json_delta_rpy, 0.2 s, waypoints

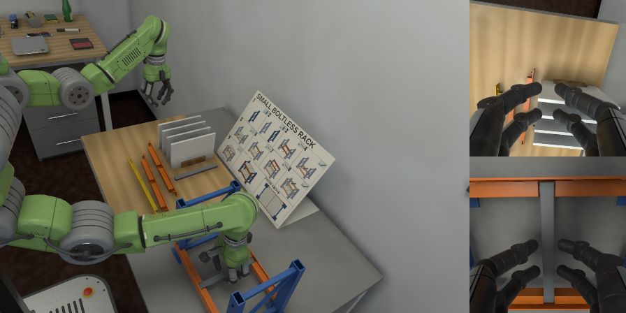R 492 -320 63, 2 -1 -100, -1 100 -1, 22, tips 19 -18 147, 18 20 146, -18 19 146, -18 -18 146. L 542 312 211, 1 0 -100, 99 10 1, 14, tips 18 15 147, 18 -15 147, -18 -14 147, -18 15 146. Base. Camera 176 -666 872, 46 60 -65, 85 -51 13

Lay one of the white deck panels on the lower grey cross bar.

{"right": {"position": {"x": -0.1, "y": -0.4, "z": 23.5}, "grip": 0.41, "thumb": {"thumb_x": 0.0, "thumb_y": -17.3, "thumb_z": 0.0}, "index": {"index_x": 0.0, "index_y": 17.2, "index_z": 0.0}, "middle": {"middle_x": 0.0, "middle_y": 17.3, "middle_z": 0.0}, "ring": {"ring_x": 0.0, "ring_y": -17.3, "ring_z": 0.0}}, "left": {"position": {"x": 7.2, "y": -33.9, "z": -8.2}, "rotation": {"roll": -0.4, "pitch": 0.3, "yaw": 17.0}, "thumb": {"thumb_x": 0.0, "thumb_y": -0.1, "thumb_z": 0.0}, "index": {"index_x": 0.0, "index_y": 0.2, "index_z": -0.3}, "middle": {"middle_x": 0.0, "middle_y": -0.1, "middle_z": -0.3}, "ring": {"ring_x": 0.0, "ring_y": -0.3, "ring_z": 0.0}}}
